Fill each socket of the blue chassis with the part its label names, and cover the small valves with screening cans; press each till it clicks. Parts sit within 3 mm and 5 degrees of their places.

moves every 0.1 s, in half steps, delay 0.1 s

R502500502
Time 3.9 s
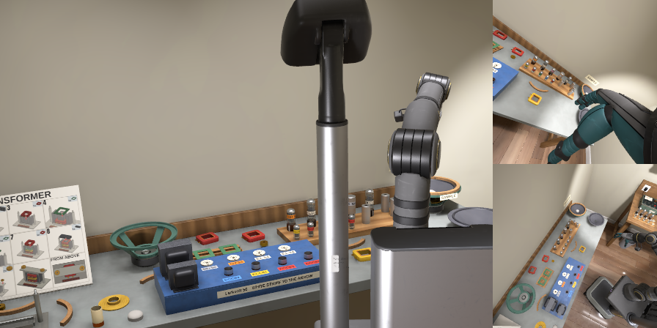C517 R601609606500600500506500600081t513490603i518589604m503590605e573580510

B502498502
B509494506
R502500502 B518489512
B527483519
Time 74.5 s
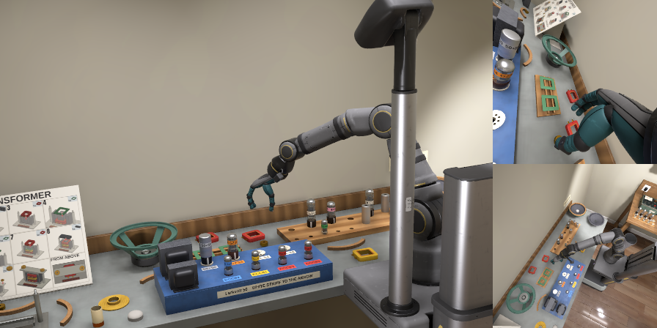C517 R506662674500600500416500554052t513507604i518572605m503571605e589587619

R593500594500522500500
R591500594500522500500
R591500596500522500500
R591500596500522498500
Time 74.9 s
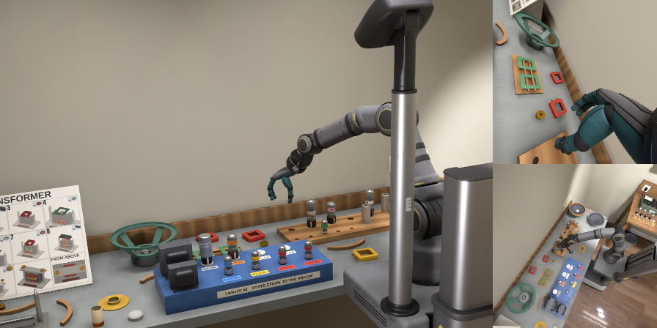C517 R522662691499600500424499565052t513507604i518572605m503571605e594588622

R591502596500520500500
R589506592500518500500
R578514579500514500500
R561522562500510500500
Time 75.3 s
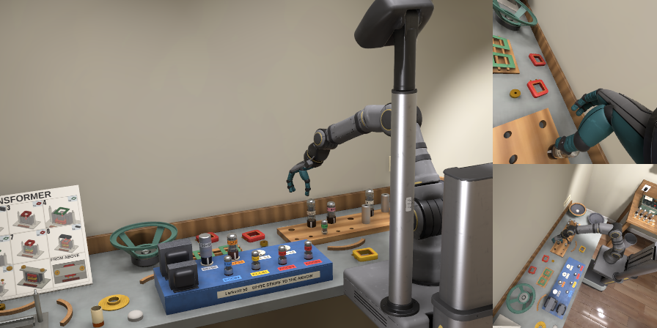C517 R536662706500600500431500573052t513507604i518572605m503571605e596590627

R537526537
R517526517
R504522504
R500514500
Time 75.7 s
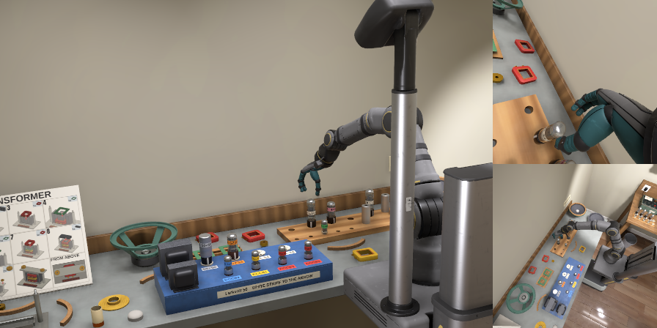C517 R544667714500600500435500576052t513507604i518572605m503571605e598593632

hold
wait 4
R500500500
hold
hold
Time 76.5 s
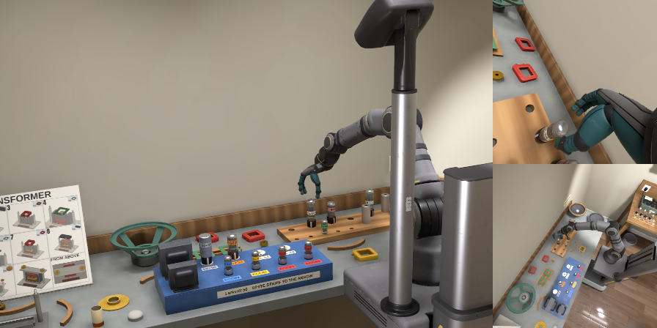C517 R544668714500600500435500576052t513507604i518572605m503571605e598593632

R502526500t500505500i500495500m500495500
R502550500500500498500
R502564500t500505500i500495500m500495500
R500556500t500504500i500495500m500495500
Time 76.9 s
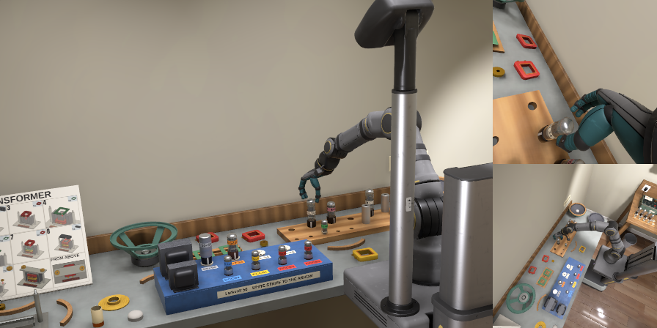C517 R544675714500600500434500576043t513511604i518567605m503567605e598595634

R502536500t500504500i500495500m500495500
Rt500504500i500494500m500495500
Rt500504500i500494500m500495500
Rt500504500i500494500m500495500
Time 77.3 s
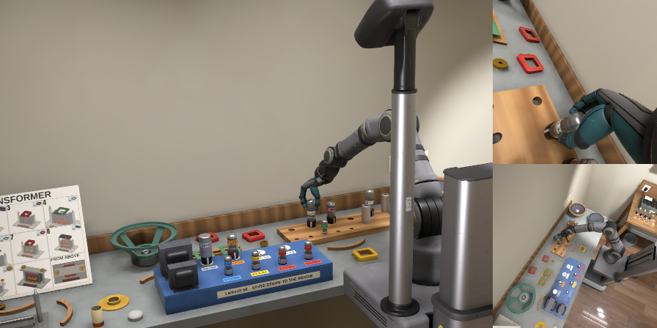C517 R544680714501600500434500576032t513515604i518560606m503561605e597596636

Rt500504500i500494500m500495500
Rt500504500i500494500m500495500
Rt500504500i500494500m500495500
R500496500t499500500i500498500m500499500
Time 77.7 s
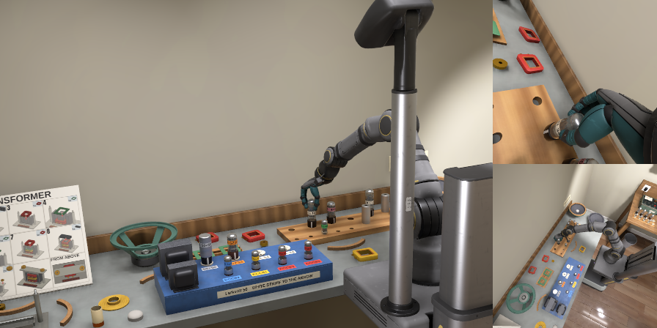C517 R544680714501600500434500576025t513518605i518555606m503556606e597596636

R500476500t500505499i500497499m500499499
R498452498t500510498i499495498m500498499
R489434481500496500500
R475428460500492500500t501510498i499494498m500496499
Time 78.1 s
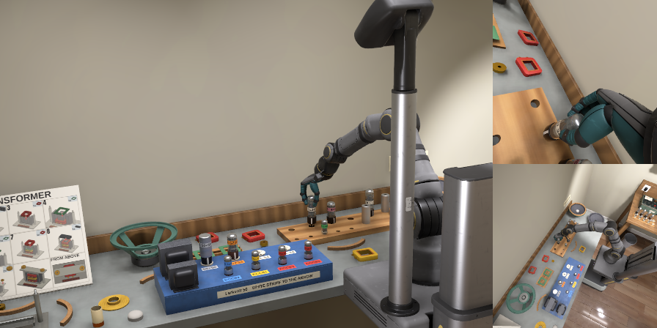C517 R543673713501600500434500575023t513519604i518554605m503556605e598594633

R455440429500486500500
R439456408500482500500
R430472395498478500500
R430482391498476500500
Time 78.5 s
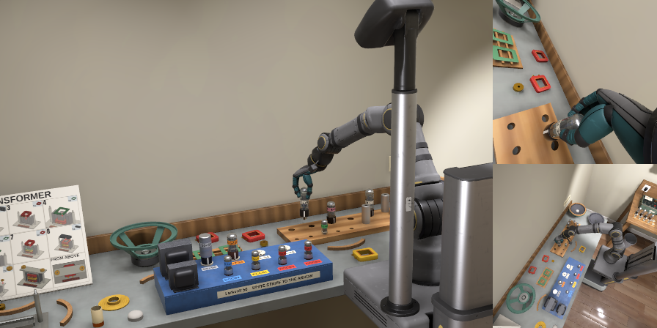C517 R533665698501600501427500568022t513519604i517553605m503555605e597588624

R428486389498474500500
R428486389500474500500
R428486389500474500500
R428486391500474500500
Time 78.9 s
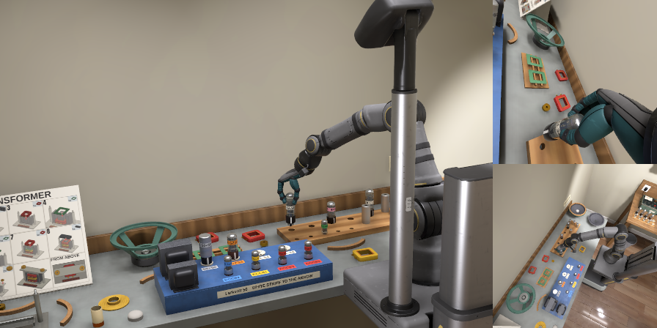C517 R521662678501600501417500556022t513519604i517553605m503555605e596585616

R428486391498474500500
R428486391498474500500
R430488389498476500500
R430490393500478502500
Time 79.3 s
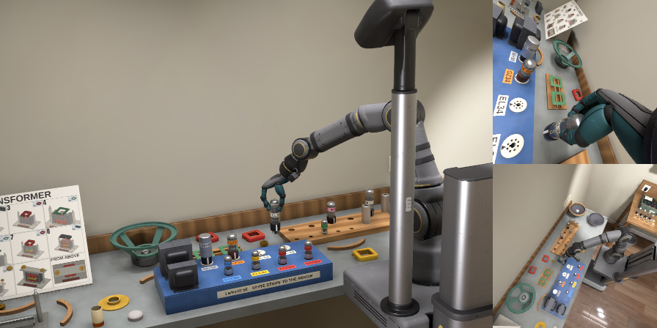C517 R508660659501600500409501542022t513519604i517553605m503555605e594583611

R439500406500482502500
R453512427500488500500
R473522458498494500500
R489524483
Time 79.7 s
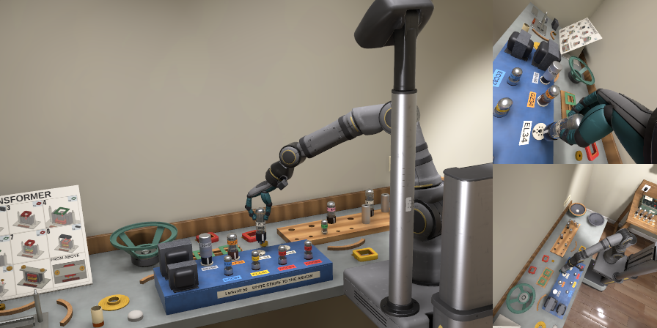C517 R498661644501600500406501534022t513519604i517553605m503555605e590584610

R498520498
R500514502
hold
hold
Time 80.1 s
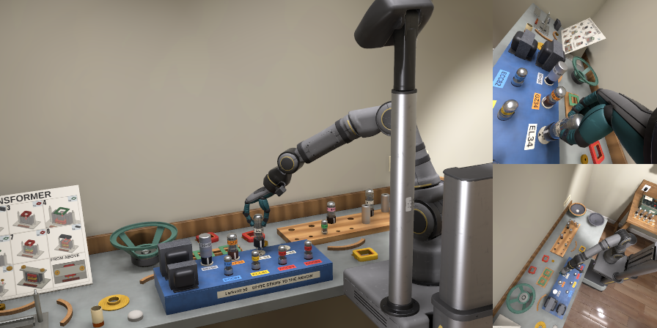C517 R498664644500600500406500534022t513519604i517553605m503555605e589584610

hold
hold
hold
R502498502
R504498502
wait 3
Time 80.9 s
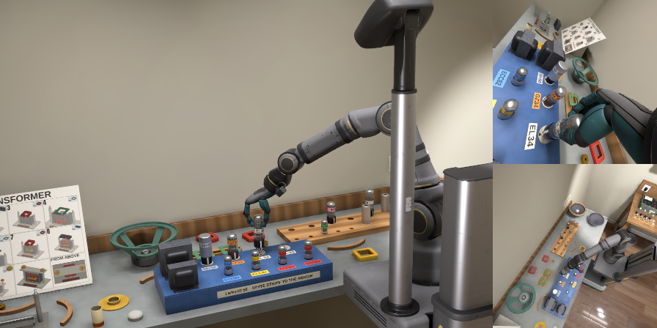C517 R498665644500600500406500534022t513519604i517553605m503555605e589584611

R500502500504498500500
R498504500506496498500
R498504500
R500504502
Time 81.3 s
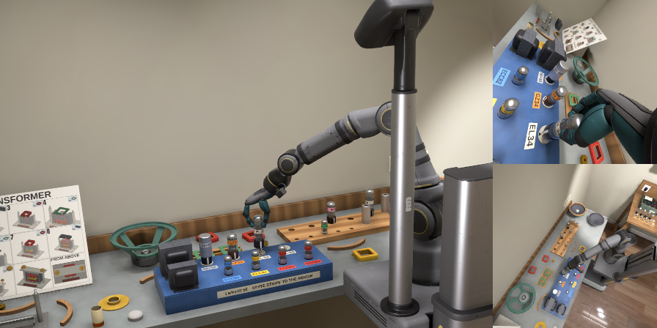C517 R498665644501600502405500533022t513519604i517553605m503555605e589585610

R502506502
R502510500
R502516500
R502518500
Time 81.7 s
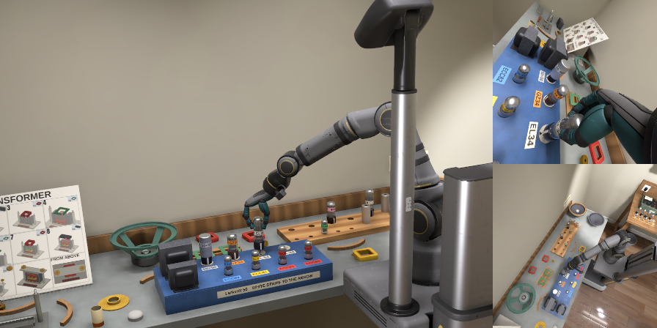C517 R498667644501600502405501533022t513519604i517553605m503555605e588585611

R502514502
hold
hold
hold
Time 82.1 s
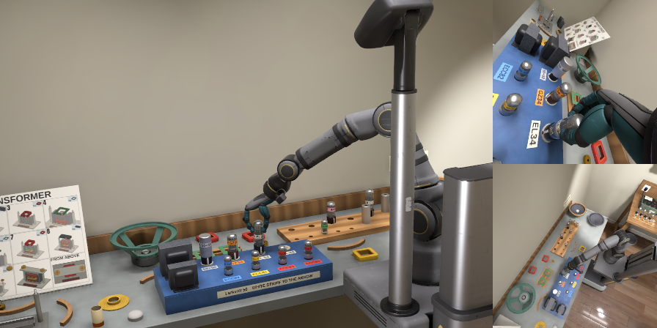C517 R498669644501600502405501533022t513519604i517553605m503555605e588585611

R502500502t500507499i500496499m500497499
R502502502t500502500i500499500m500499500
Rt500499500i500501500m500501500
R500502500t500499500i500501500m500502500
Rt500498500i500502500m500502500
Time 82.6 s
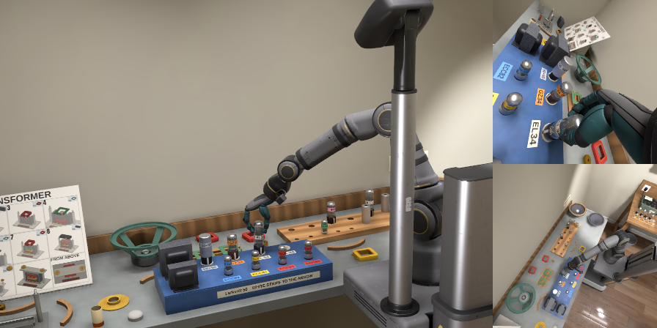C517 R498670644501600502405501533025t513518605i517555606m503557606e587585612

R500494502t500498500i500503500m500503500
R502468502498500502500t500495500i500507500m500507500
R502442504496500502500i500509500m500507500
R494436506t500498500
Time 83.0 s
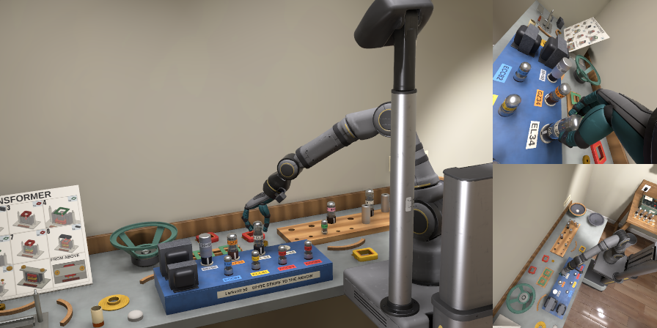C517 R498665644501600502405500533035t513514605i517561606m503563606e589585611

R485450511
R475474516498500500500i500501500
R471494518
R479510514
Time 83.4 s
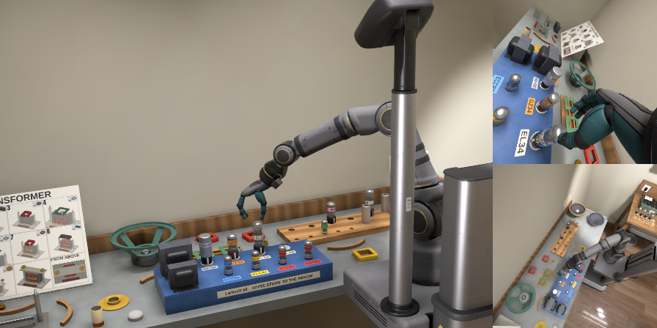C517 R494659646501600500405500533039t513513605i517565606m503565606e588585612

R488518507
R498524502500500502500
R502528502
R504536502t500501500
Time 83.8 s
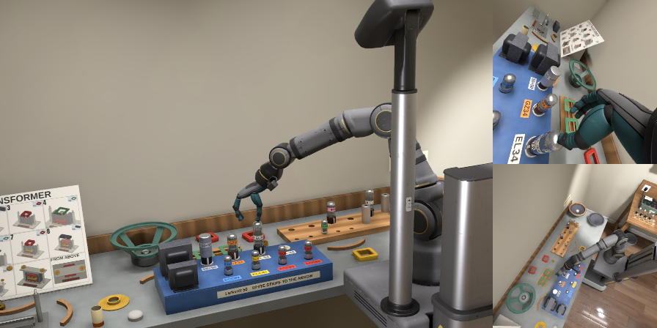C517 R492661646500600500405500533040t513513604i517565606m503565606e586586614

R502542504
R502542502
R502542502t501501501
hold
